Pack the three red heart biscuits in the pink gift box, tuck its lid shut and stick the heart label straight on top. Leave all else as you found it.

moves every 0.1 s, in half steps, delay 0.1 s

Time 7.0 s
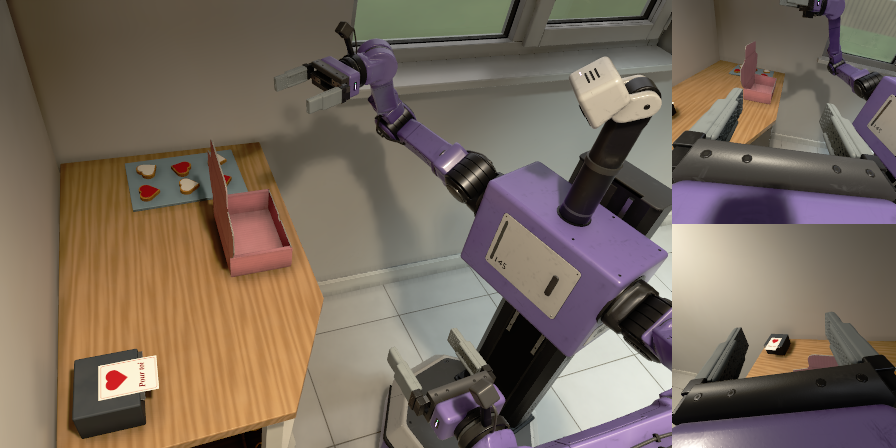C544 R496635474423507436436506577094e564695557 L554668362460507592592500540094e653649339

hold
B500500497
B500500488
B500500475
L499500503 B500500461
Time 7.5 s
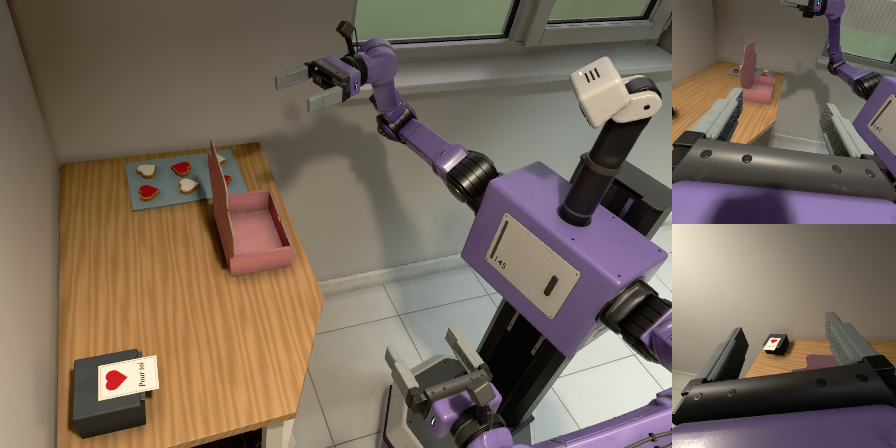C544 R497635477422507438438506578094e565695558 L552668363462507592592500538094e652649339

R500500506 B500500450
L498500505 B500500439
B500500431
B500500424
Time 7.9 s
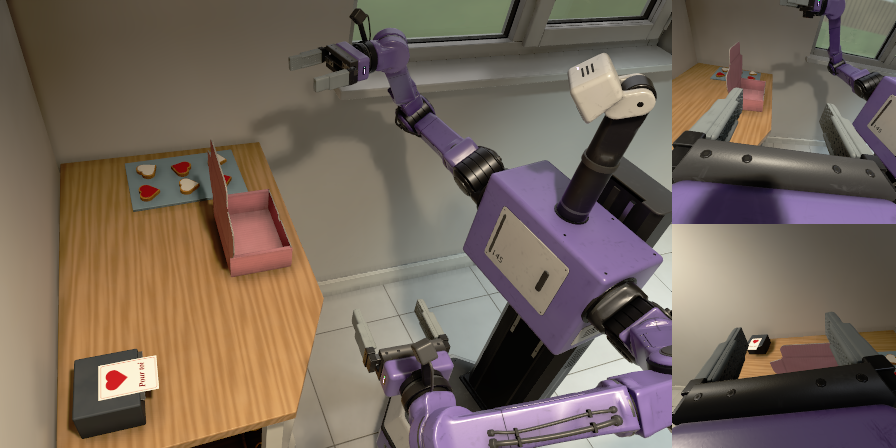C544 R501635499414507449450506586094e579695568 L540668379476507597597500524094e637649340

R501500502 B500500419
R501500502 B500500416
L501498502 B500500415
B500500417
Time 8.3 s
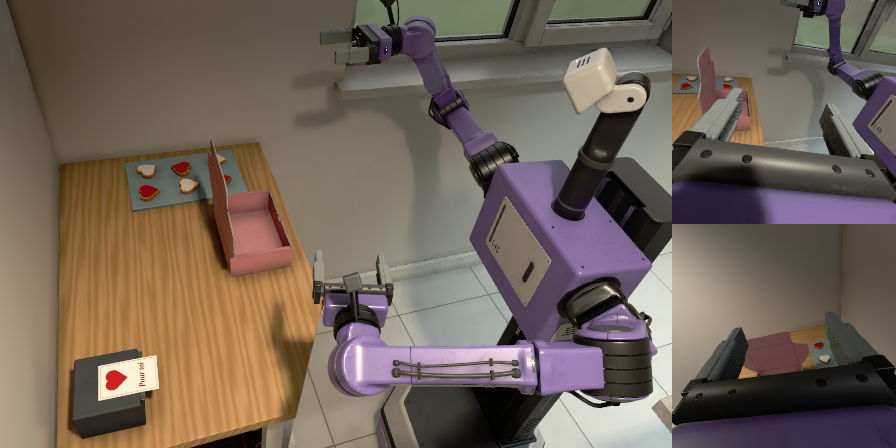C544 R515635532405507470470506595094e606695582 L526668407498507600600500502094e613649347

B500500420
B500500425
B500500432
B500500442
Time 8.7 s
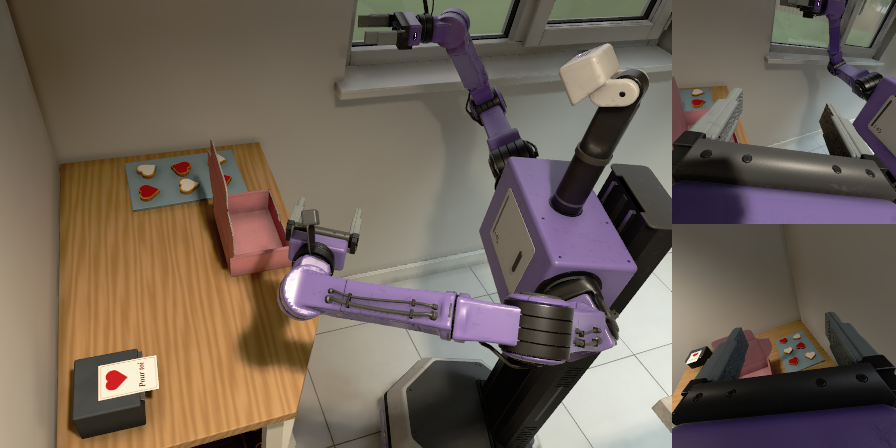C544 R535635561401507491491506599094e635695589 L518668436520507598598500480094e590649358

B500500453
L499500496 B500500465
R499500496 B500500477
hold
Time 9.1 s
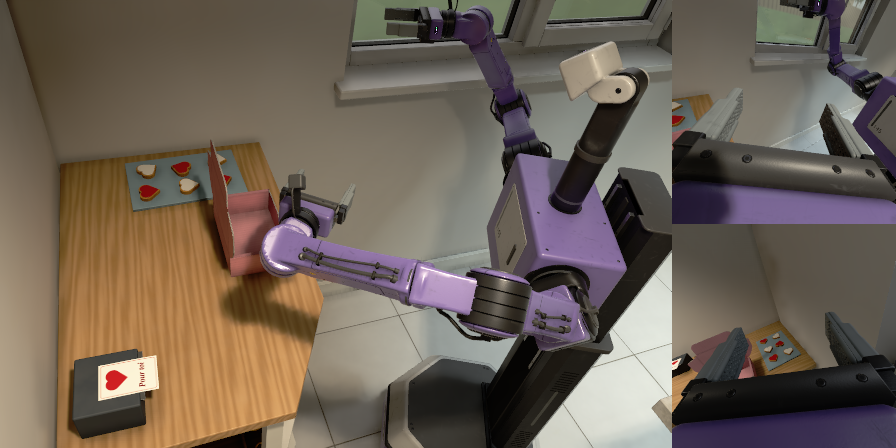C544 R549635575400507503504506600094e654695590 L517668453532507595595500468094e577649368

R496500495 L500500494 B506500505
L500500496 B516500522
L498502494 B528501538
R485504495 L490506495 B539502553
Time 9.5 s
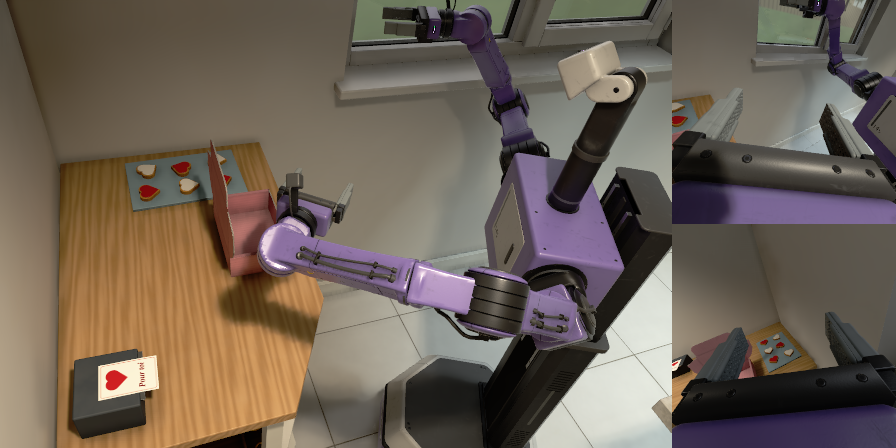C544 R544635572400506501501506600094e651695591 L514667450529507595596501471094e574649368

B548503564
R492500495 B555504572
L498502494 B559504577
R499498496 L500500496 B560504578
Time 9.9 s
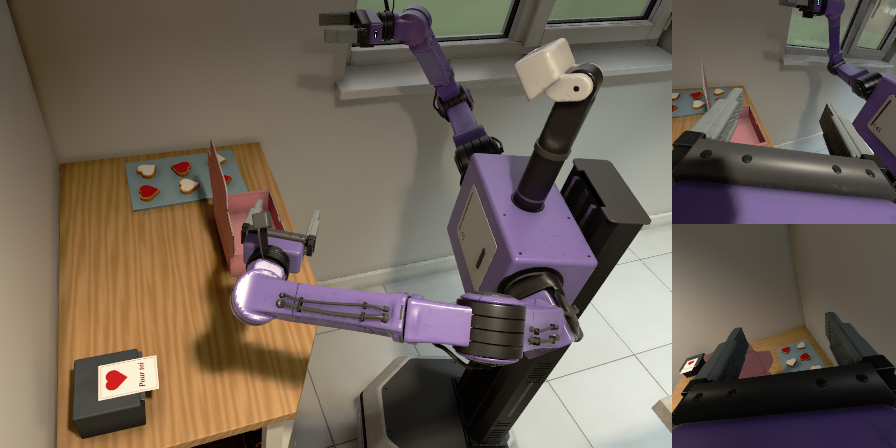C544 R509635554401507486486506599094e611695590 L499668429514507599599500486094e573650357

B559504576
B555504572
B548503564
B539502551
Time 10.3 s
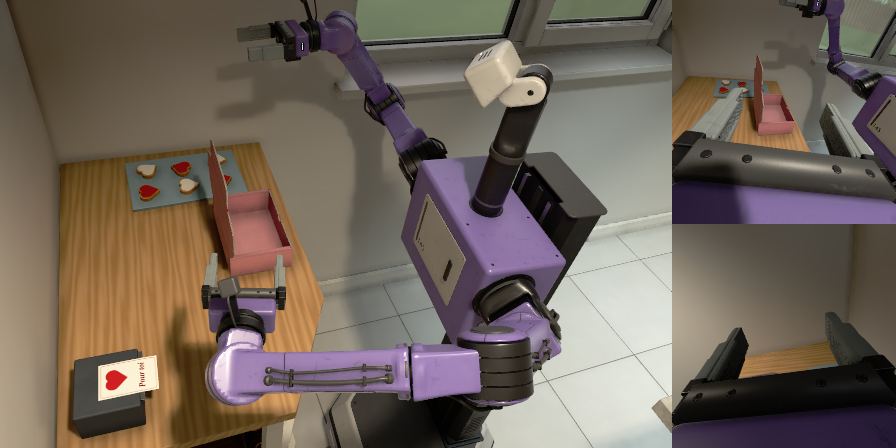C544 R463635518407507463463506593094e560695578 L484668393491507599600500509094e572650343

B529501537
R509498507 L507496506 B517501522
R507498508 L503496507
R508498510
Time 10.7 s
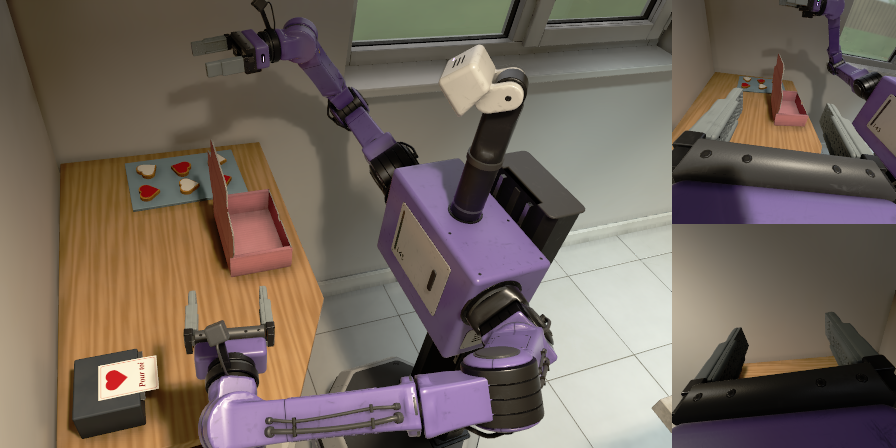C544 R448635500411507455455506589094e534695568 L480668378482507598598500519094e573650335

L505496507
hold
hold
hold
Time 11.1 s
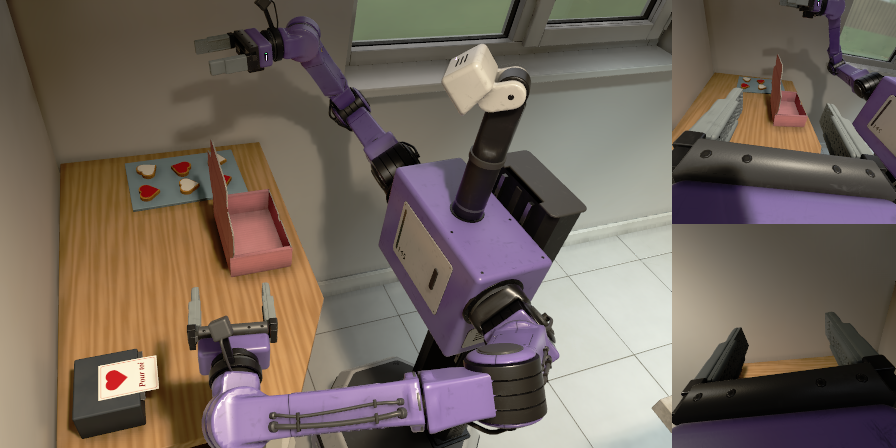C544 R449635502411507455455506589094e534695568 L481668380482507598598500518094e573650335

hold
hold
hold
hold
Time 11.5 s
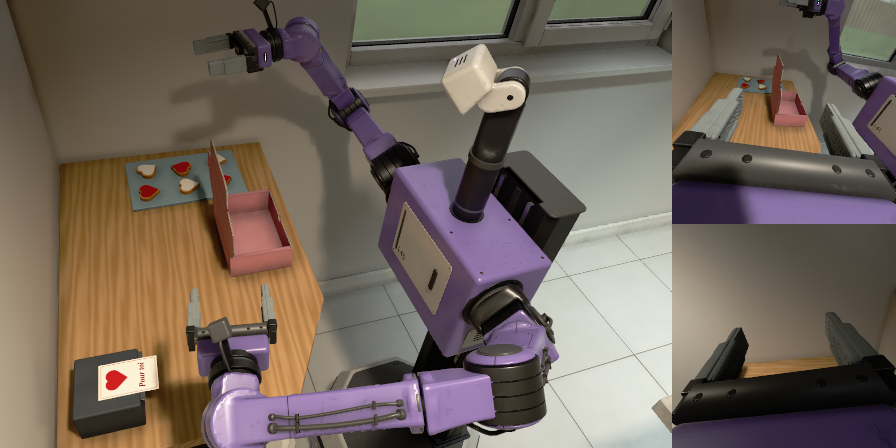C544 R449635502411507455455506589094e534695568 L481668380482507598598500518094e573650335

R505532513502506489496
R511562528503514480491
R520598546504520466500
R524614557506524459496
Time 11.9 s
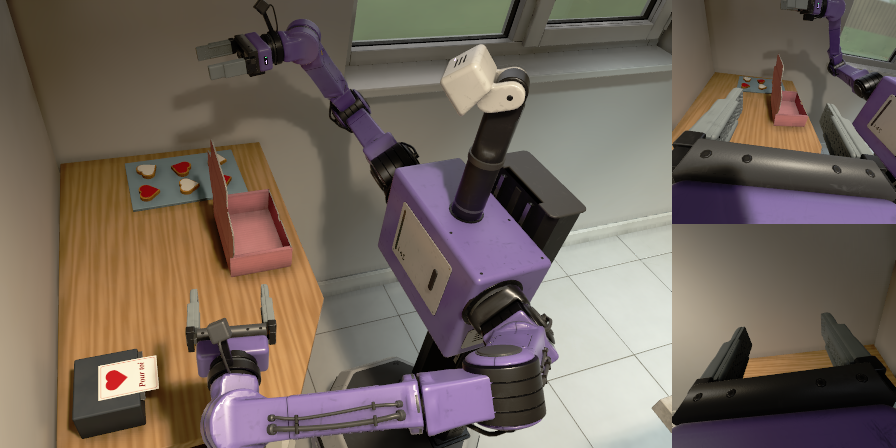C544 R450640504410512458459508591085e535696568 L480668379482507598598500519094e573650335

R525624561506526455500
R528624562506528455495
R527624560506530455500
R527622560508530454495
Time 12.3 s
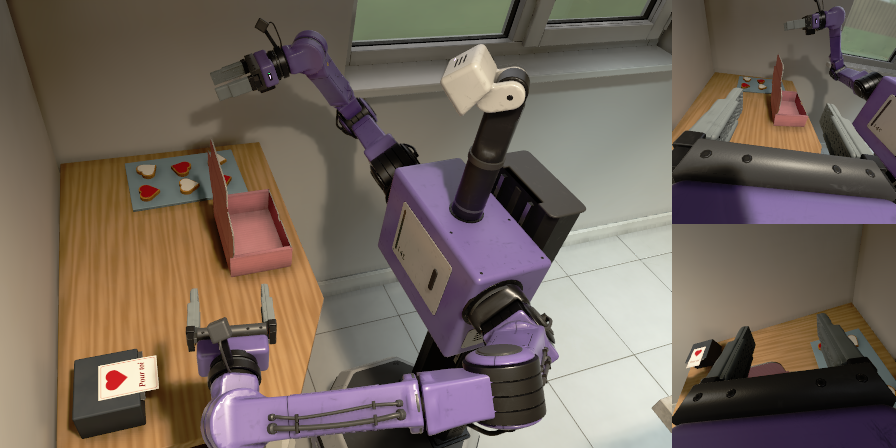C544 R454659513411534471474513596076e540703569 L480668379482507598598500518094e573650335

R526620558508528452500
R526618557508528452495
R522618554506528453500
R519616551506528453500
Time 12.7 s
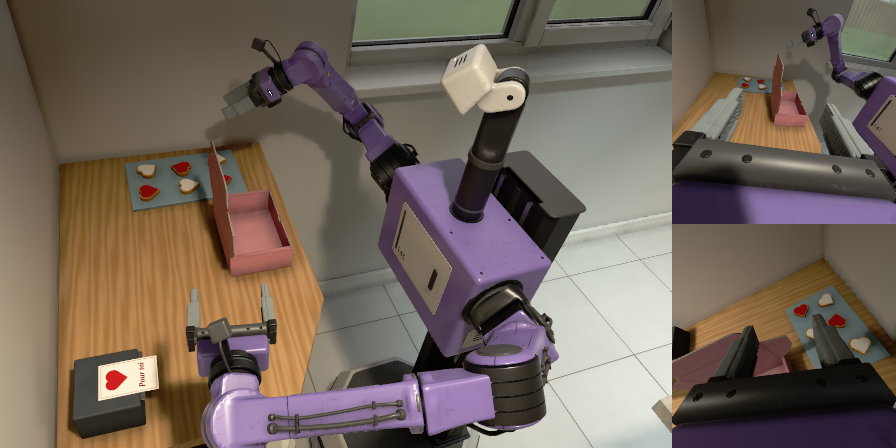C544 R457675521417553484489513599066e545706569 L480668379482507598598500518094e573650335

R514616544506530453500
R510614539506530453500
R504612533506530453500
R498612529506528453500
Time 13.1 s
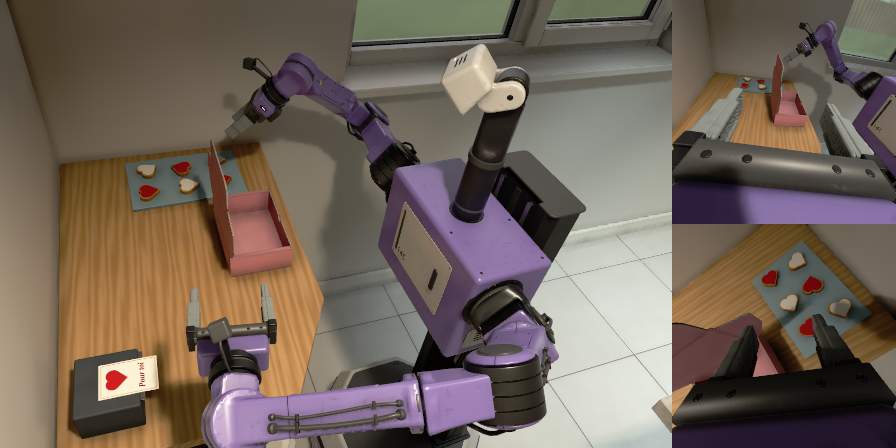C544 R460695529433574499510510599066e549706570 L480668379482507598598500519094e573650335

R492610524506528455500
R488608519507526457500
R482598515505520468500
R478584510503512480500
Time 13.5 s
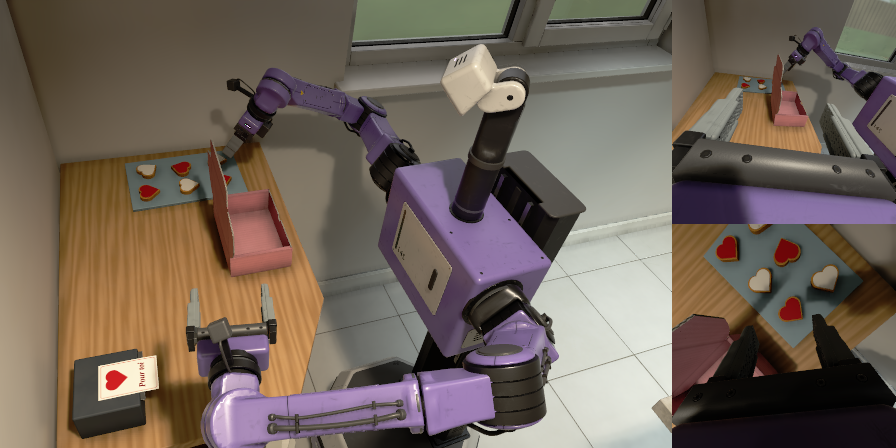C544 R458712533453588510526503597066e546702570 L480668379481507598598500519094e573649335

R483558506
hold
R496512501
hold
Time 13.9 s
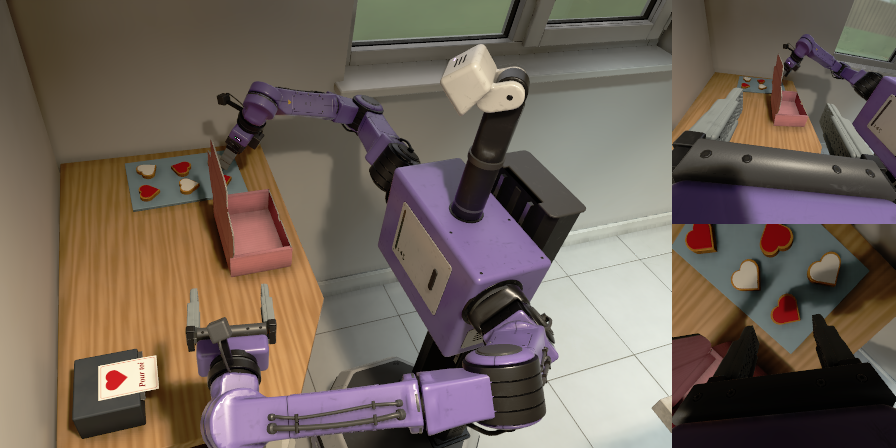C544 R456721534460591512529500596066e544701570 L480668380482507598598500519094e573649335

hold
hold
R492528501500498500497e502496499
R482556504500496500496
R474584505
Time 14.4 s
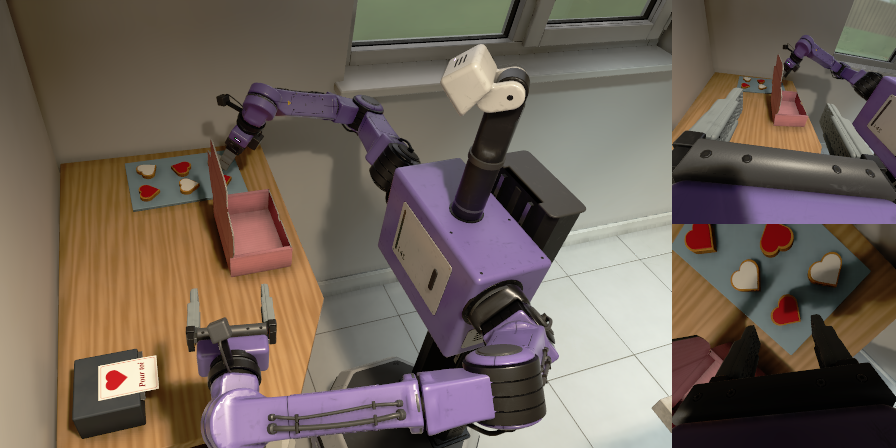C544 R455722534459591512529500596063e544701570 L480668379482507598598500519094e573649335

R469592508500496500500
R471588507500496500500
R473574508500496500497
R481550505500498500500
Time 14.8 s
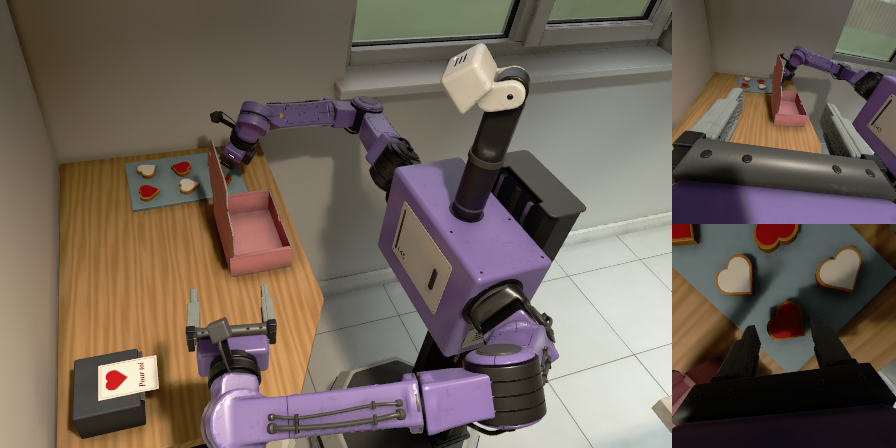C544 R451735535460591512527500596062e544701570 L480668379481507598598500519094e573649335

R489528504500500500497
hold
R498504501500500500497
R500500500
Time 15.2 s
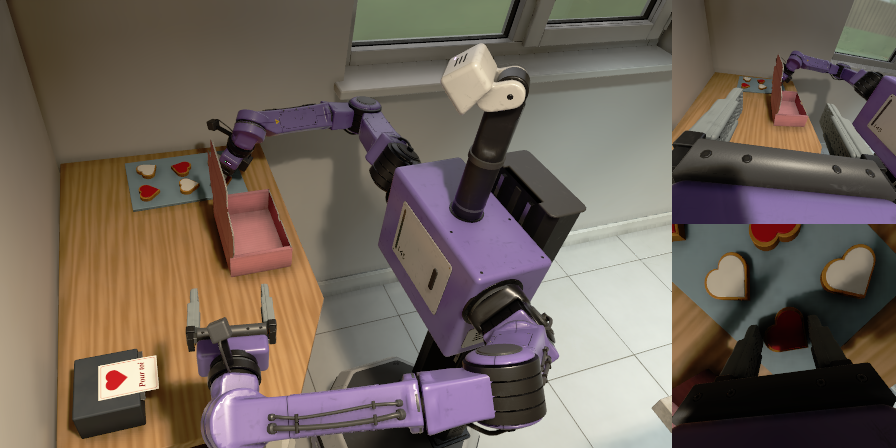C544 R449742536460591511527500596053e544701570 L480668379482507598598500519094e573649335

R500500500500500500497
hold
R500500500500500500497
R500494500
R502472499
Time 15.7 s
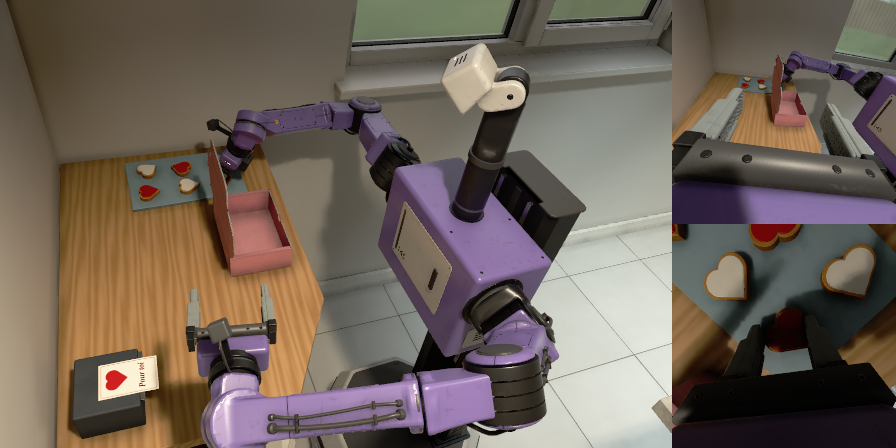C544 R449742536460591511527500596050e544701570 L480668379482507598598500519094e573649335

R503444497
R513416489500508500500
R524400478500518500500
R538402464500530500500
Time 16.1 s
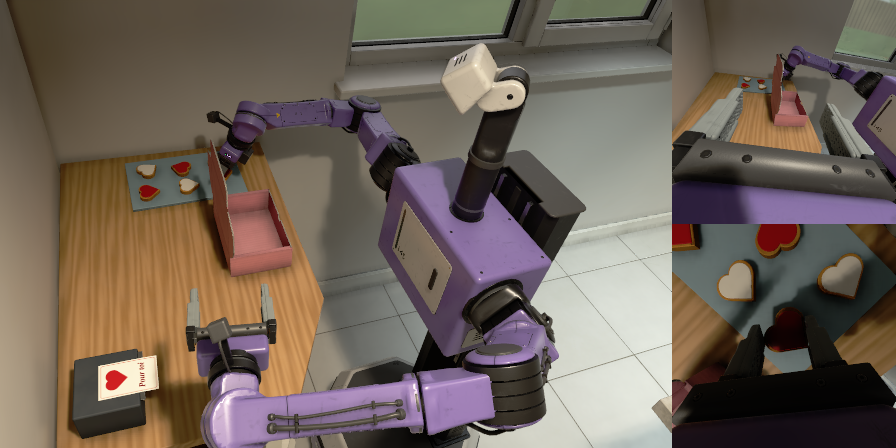C544 R449734535460591512528500596050e543701570 L480668380482507598598500518094e573649335

R548412452500542500500
R557428440500548500500
R562442427500552500500
R564460414502552499500
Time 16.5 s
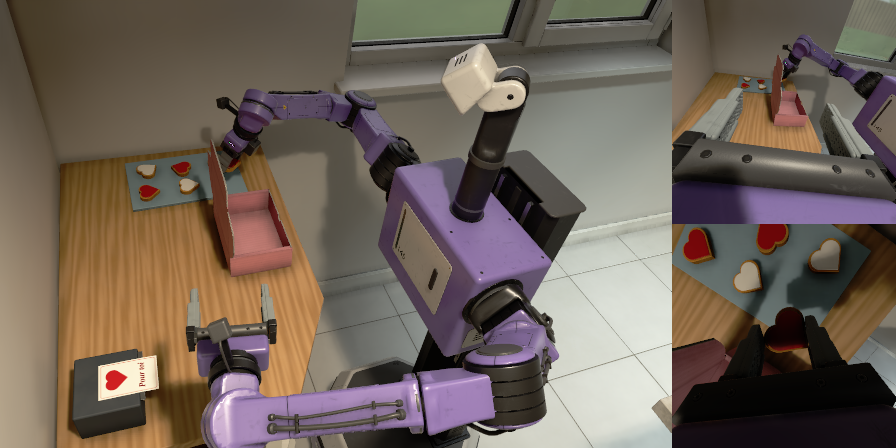C544 R457720528463591520547500588050e538697569 L480668379482507598598500518094e573649335

R566478402500554500500
R562498393500554500500
R559514390500552500500
R551526402500546500500
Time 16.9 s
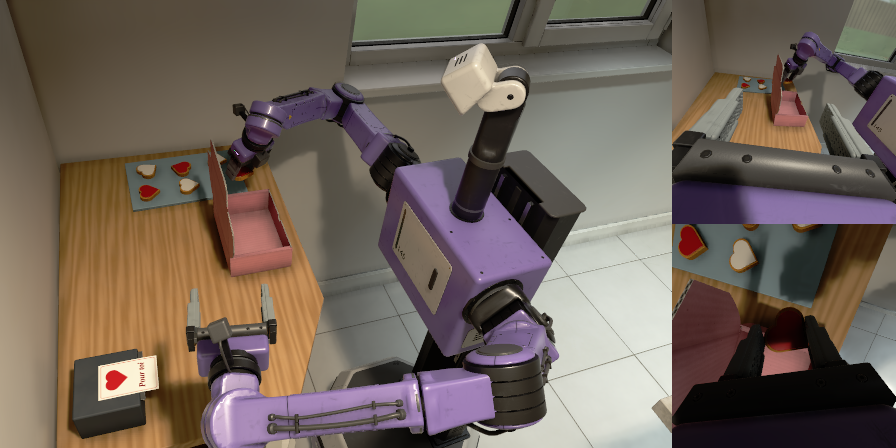C544 R466717513470591529570500572050e529691566 L480668379482507598598500519094e573649335

R542530418500538500500
R527524447
hold
hold
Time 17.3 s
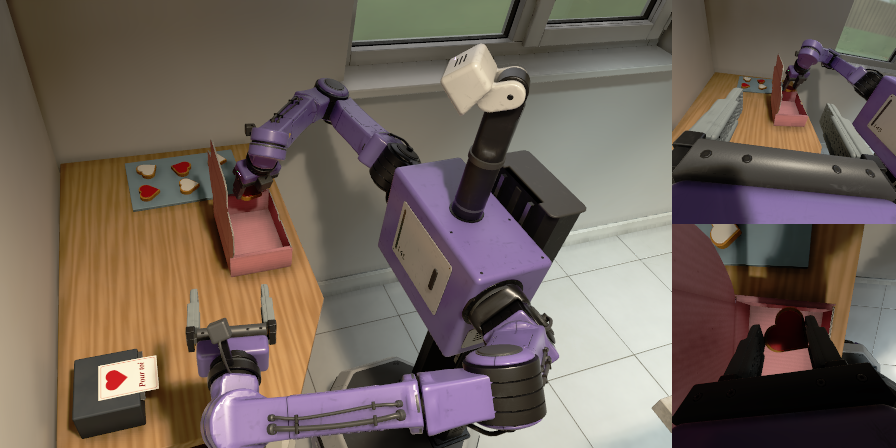C544 R472720501476590535582500557050e518685559 L480668379482507598598500519094e573649335

R503502497500502500500
R502500499
hold
hold
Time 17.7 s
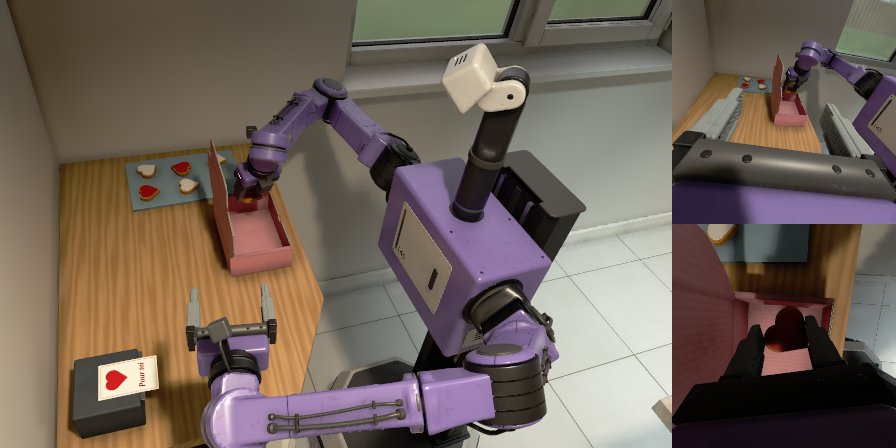C544 R473721500476591535583500556050e517684558 L480668379482507598598500519094e573649335

R490530497
R481560494e490522495
R478596493
R485610493
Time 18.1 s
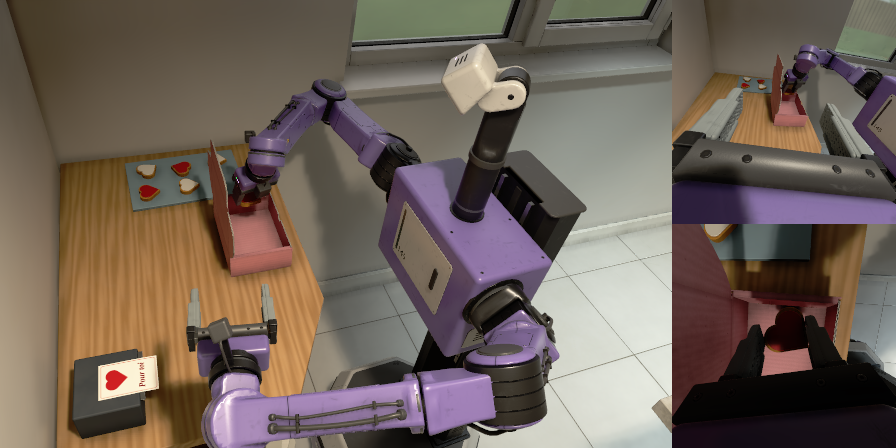C544 R471726500476590535583500556050e516685558 L481668379482507598598500519094e573649335

R492602497
R499582498498500501500
R502552499
hold
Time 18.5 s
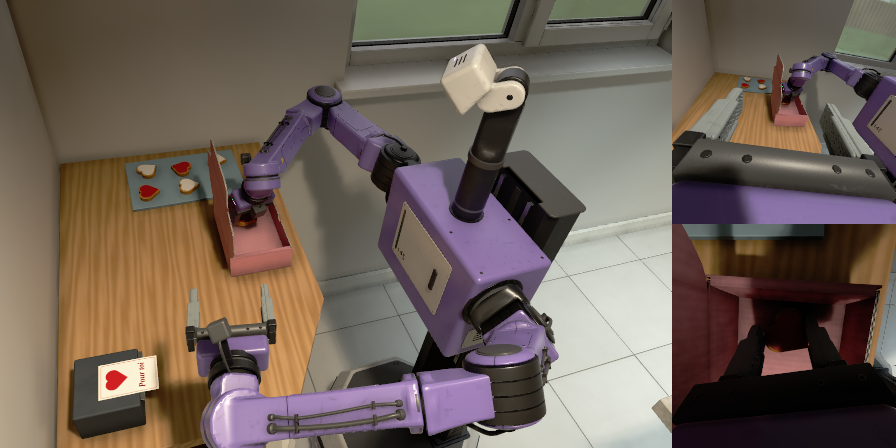C544 R470741499476590535583500555050e515689557 L480668379481507598598500519094e573649335

hold
hold
hold
R500500500500500500512
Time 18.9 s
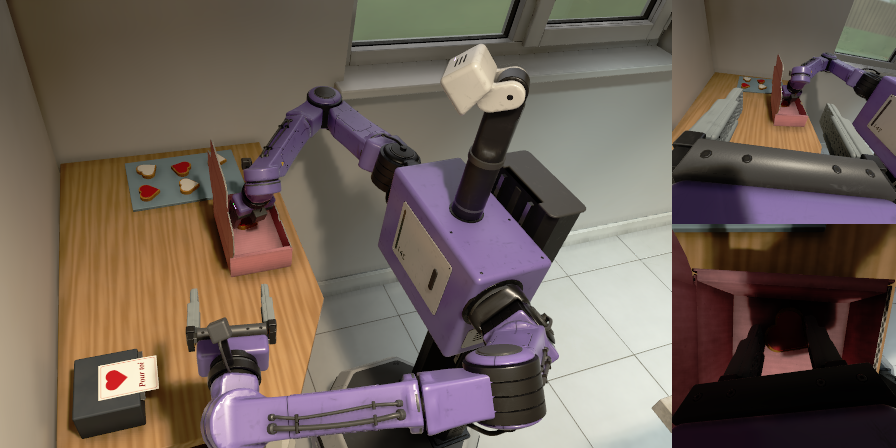C544 R470743499476591535583500556050e515690558 L480668379482507598598500519094e573649335

hold
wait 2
R500494500
R500468500
R500436500
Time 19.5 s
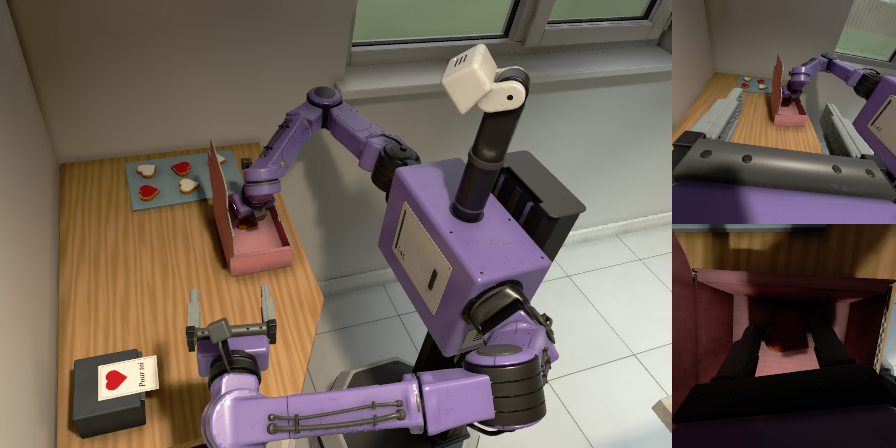C544 R470743499476591535583500556062e515690557 L480668379482507598598500519094e573649335

R504400505
R509380514499498498500
R505382541497492497500
R496400574496482495504
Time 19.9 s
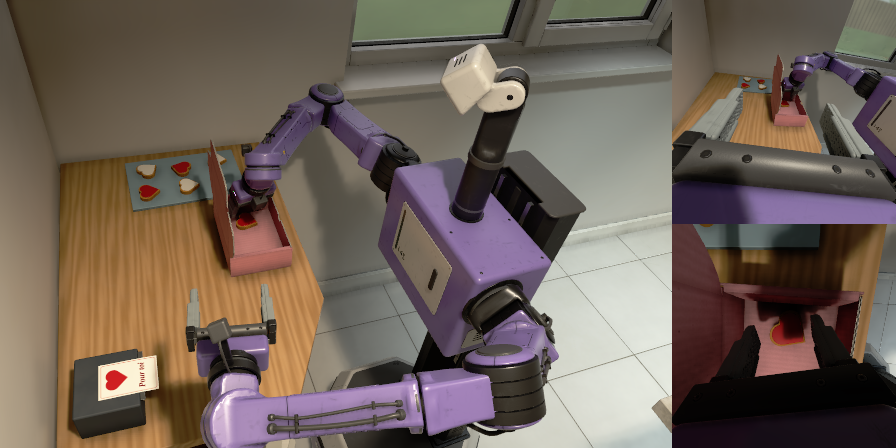C544 R470731500476591535583500556062e516688558 L480668379482507598598500518094e573649335

R480428606493470494500
R468452623493462492500
R451472630493458494500
R434484625494456496505
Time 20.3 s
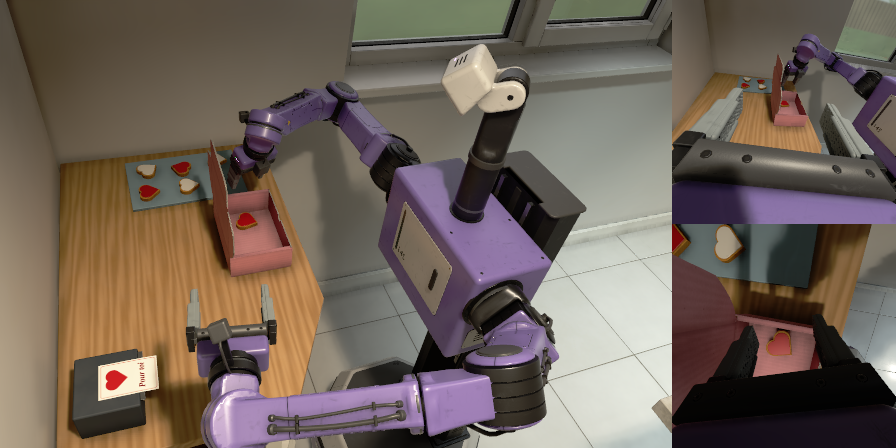C544 R468717513475592529575500566066e526690565 L480668379482507598598500518094e573649335

R415498613497458499500
R396508599499460503500
R380520584502462506500
R370526568505466509500
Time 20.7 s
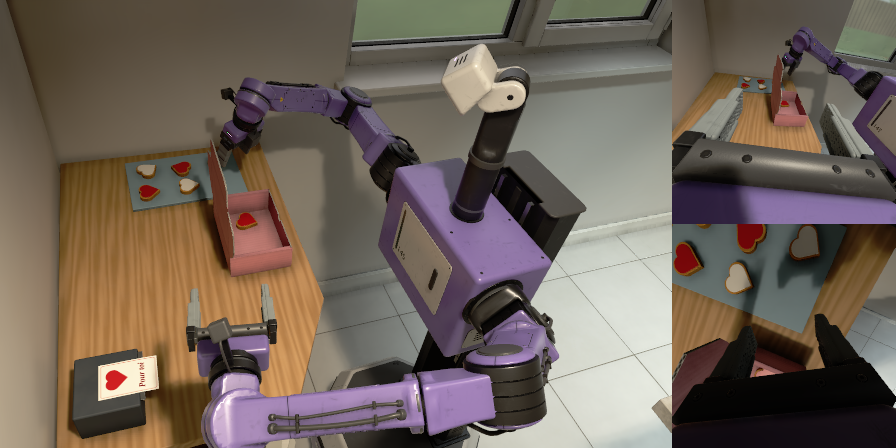C544 R457716531471594520559501581071e535694568 L481668379481507598598500519094e573649335

R365534555508468510500
R367540544509472512500
R391548533506480511500
R419552522505488507500
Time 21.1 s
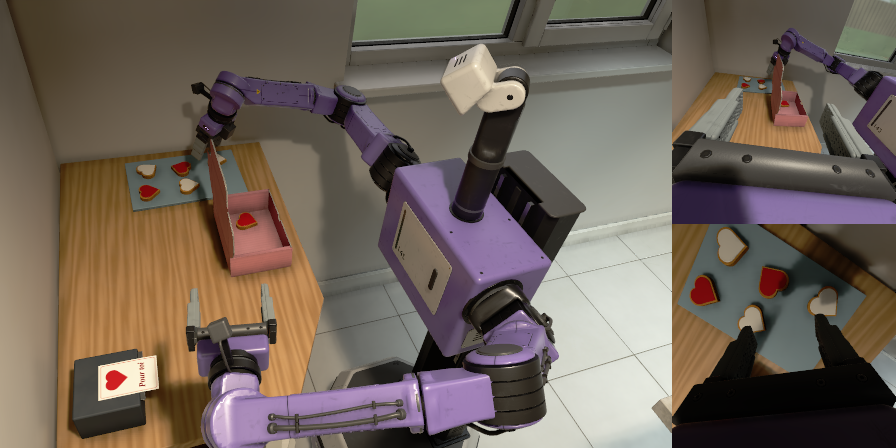C544 R437720541465592517544500590071e530692566 L480668379481507598598500519094e573649335

R452540514
R476524505
hold
hold
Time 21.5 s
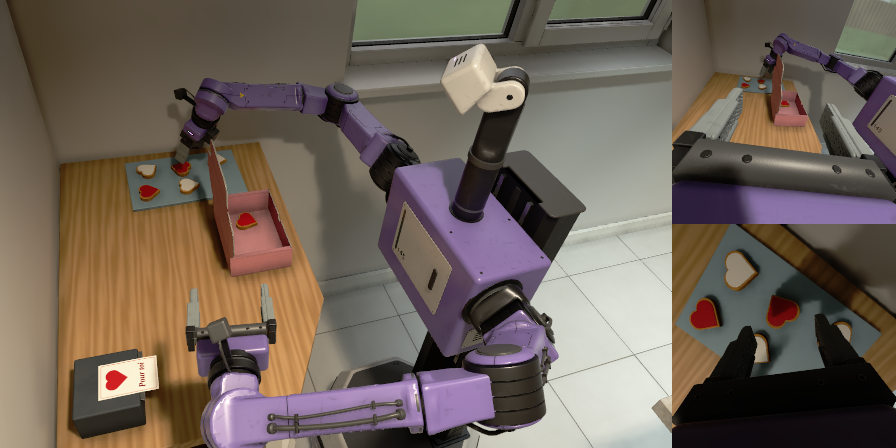C544 R427727544462591516539500592071e525690564 L480668380481507598598500519094e573649335

R499502498
hold
R498504501
R493520503
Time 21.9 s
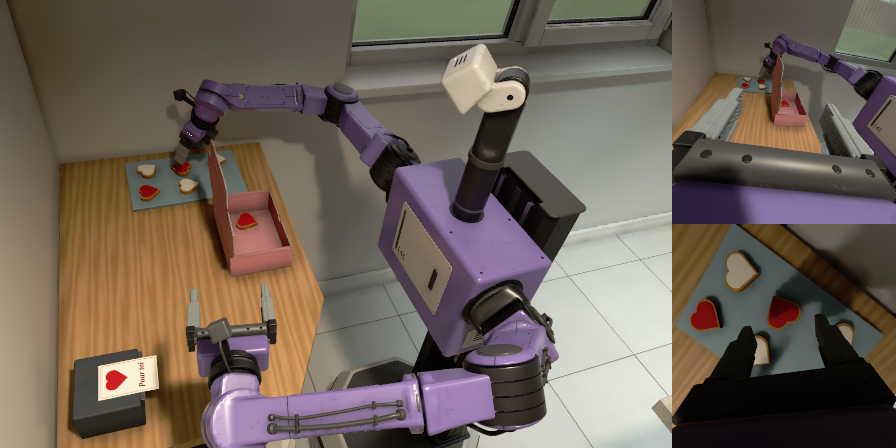C544 R426727544462591516539500592071e525690564 L480668379482507598598500519094e573649335

R485538506501502502497
R478556508
R472562511
R474560510
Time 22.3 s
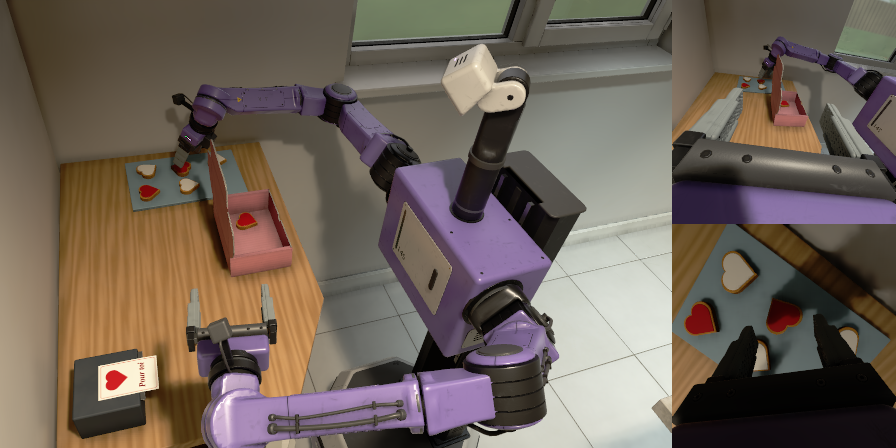C544 R425732544461591517539500592068e524690563 L480668379482507598598500519094e573649335

R478552508498500501497
R485536506498500501496
R491522505500500500497
R496508501
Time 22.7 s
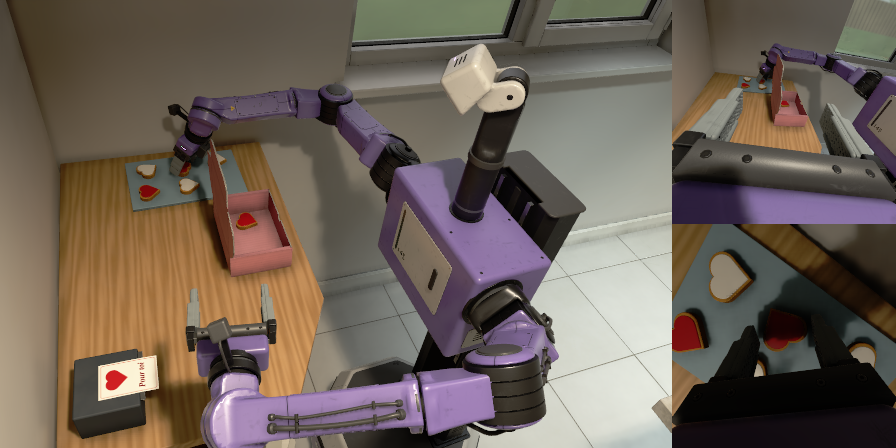C544 R421741546461591517540500592064e522690562 L480668379482507598598500519094e573649335

R500502500500500500497
R500500500
R500500500500500500497
hold
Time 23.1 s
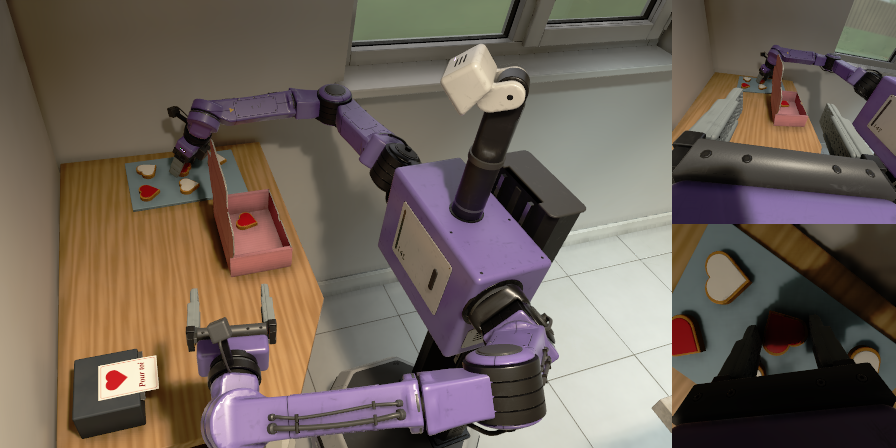C544 R420742546461591517540500592059e522690562 L480668379482507598598500519094e573649335

R500500500500500500497
R500494500
R502472499
R504442499
R512412493501492502500
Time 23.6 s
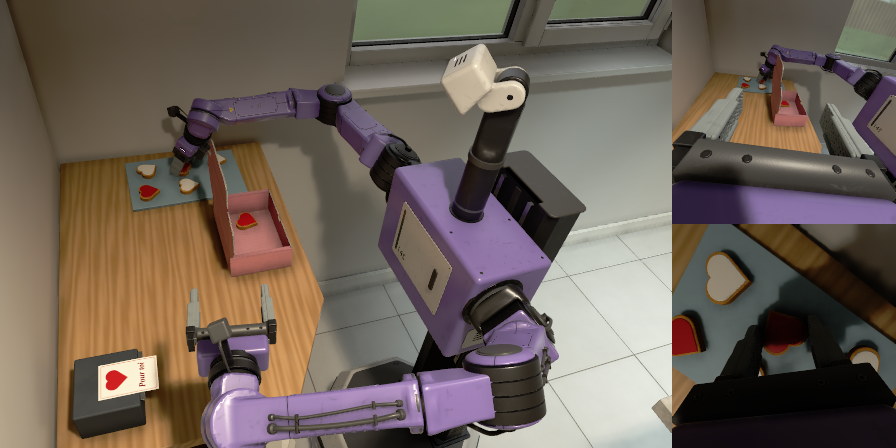C544 R420741546461591517540500592056e522690562 L480668379482507598598500519094e573649335

R523394487501482502500
R533390481501468502500
R538394477502458499500
R543400473502450499500
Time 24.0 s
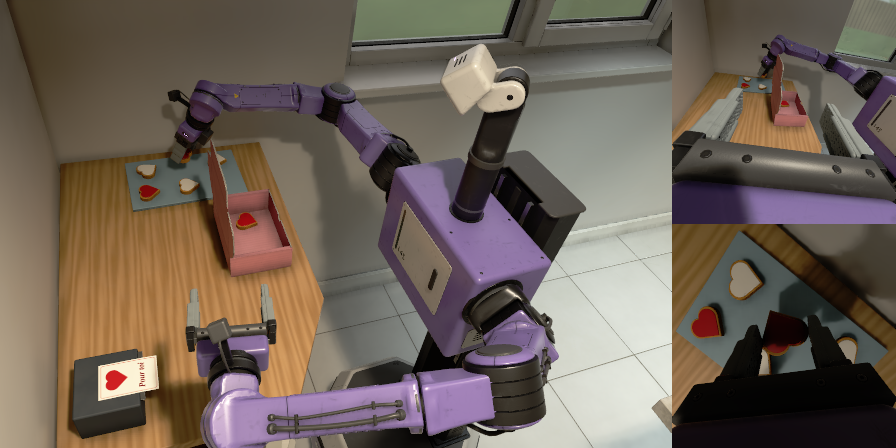C544 R423727545459590514533500594056e524690563 L480668379482507598598500518094e573649335

R547402472502448499500
R552406468502448499500
R557408464502448499500
R562410460502448499500
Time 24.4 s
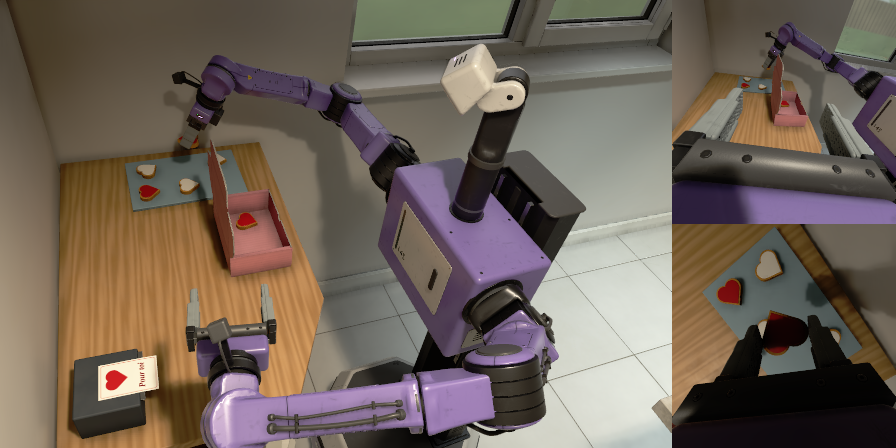C544 R430711541457590504508499600056e528691565 L480668379482507598598500518094e573649335

R565414456502446499500
R571418450501446497500
R575426444501446497500
R582438435501446497500
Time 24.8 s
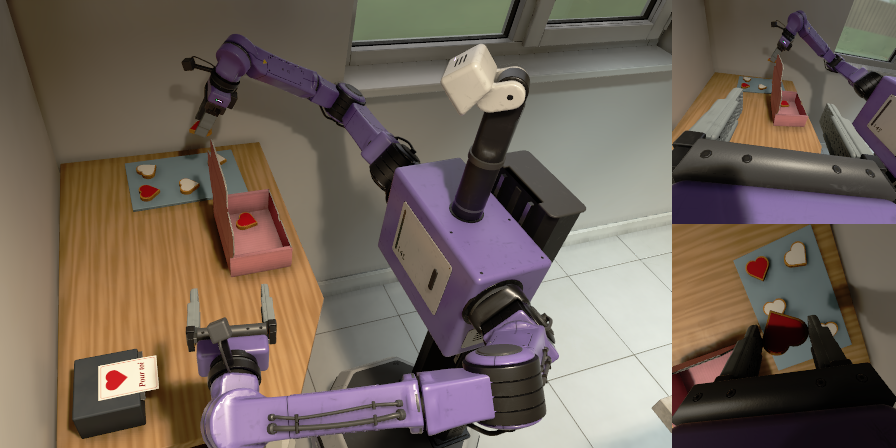C544 R439698534457590493480498598056e530691566 L480668379482507598598500518094e573649335

R588454428499446498500
R592476420499446498500
R594496415499448498500
R590520410501448497500
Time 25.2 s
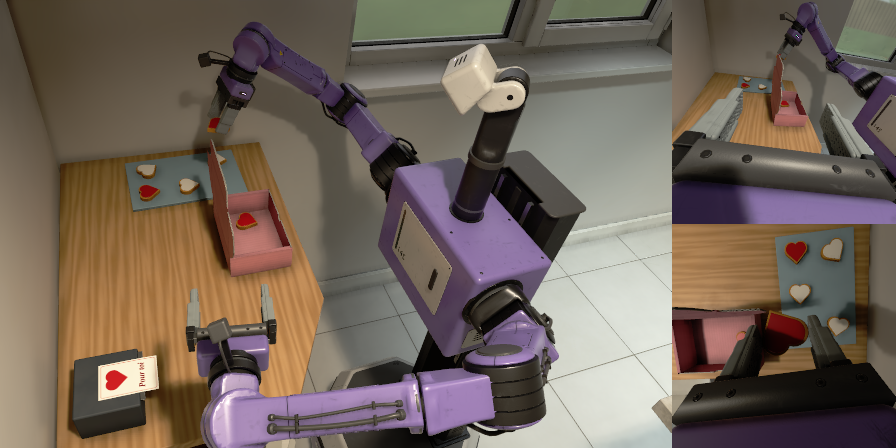C544 R452690524461590482453498588056e531692567 L480668379482507598598500518094e573649335

R587536407501448497500
R582552405499446498500e524518508
R577562403499446498500
R569572399499446496500
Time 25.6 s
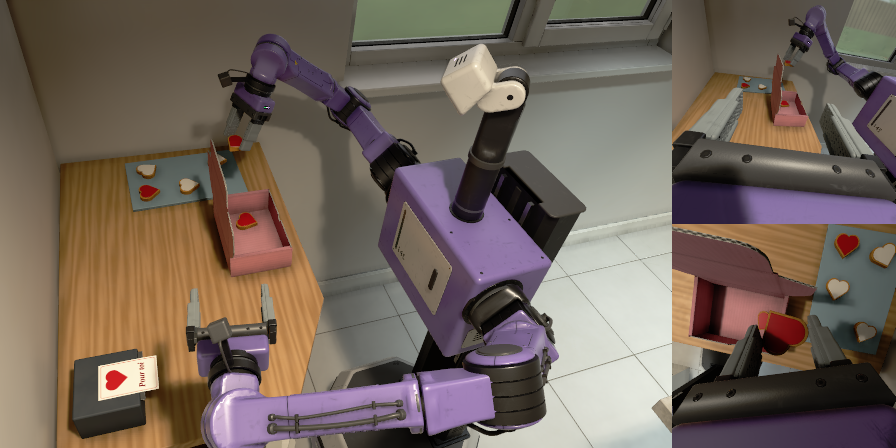C544 R466693510468591473431497573056e534695568 L480668379482507598598500518094e573649335

R564576397499446496500
R556582393497446497500
R551584391497446497500
R543584388497446499500
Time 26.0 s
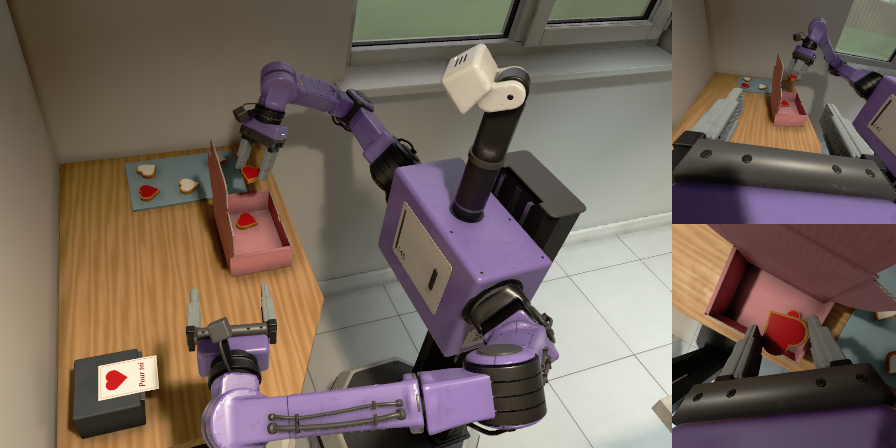C544 R476704495478591465414498550056e536697568 L480668379482507598598500518094e573649335

R538580385497448499500
R529570395497454499500
R520556411497464499500
R512538440497476499500
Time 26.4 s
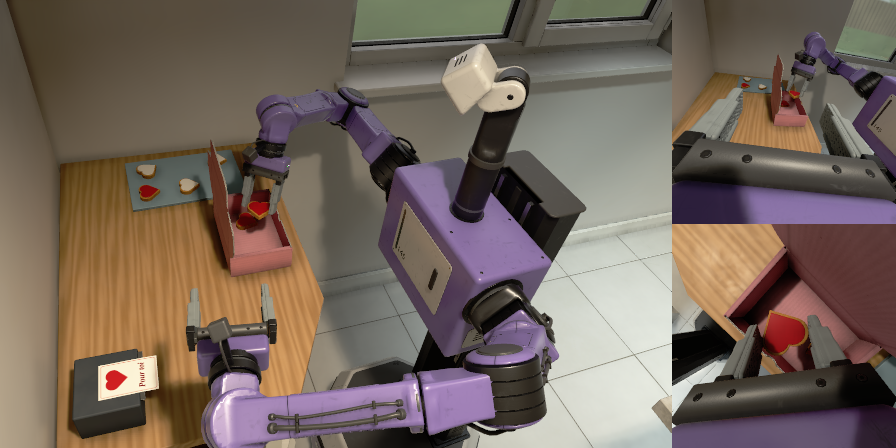C544 R481717478488591460403499525056e531694567 L480668379482507598598500519094e573649335

hold
hold
hold
hold
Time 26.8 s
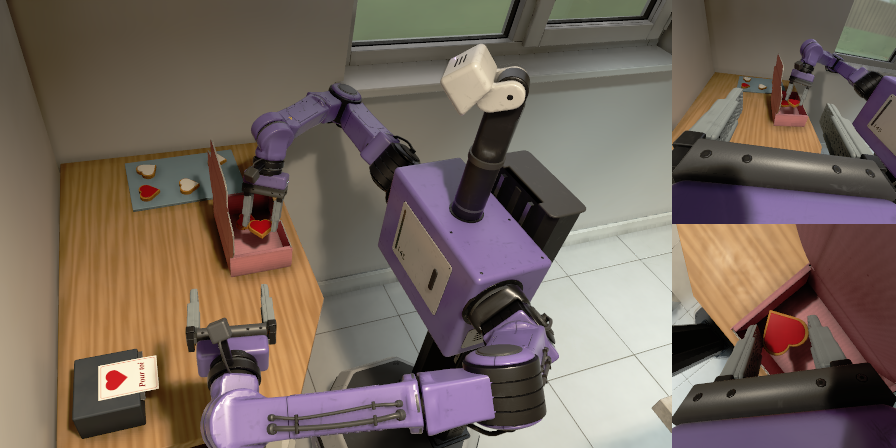C544 R483721471493591459401499515056e527691565 L480668379482507598598500519094e573649335

hold
R490530497499500498500
R483560496
R483594494
R488608496
